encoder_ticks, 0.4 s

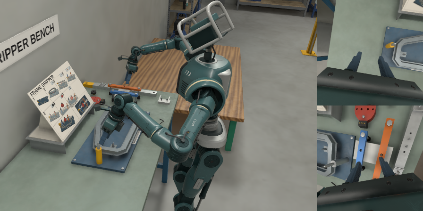R joints 85 79 -97 91 -80 62 -5, 473 -442 148, 25 22 -94, 24 -96 -16, 52. L joints 60 68 -47 114 -111 91 24, 482 344 257, 40 3 -92, -22 -97 -13, 49. Torso joints 487. Base. Camera 259 1423 1086, 0 -86 -51, -100 -2 5
3019,2946,947,3079,1136,2752,1994,52,2726,2820,1514,3343,785,3078,2322,49,487,0,0,2048

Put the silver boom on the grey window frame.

2999,2960,894,2962,1206,2578,1988,52,2726,2820,1514,3343,784,3078,2320,49,487,0,0,2048
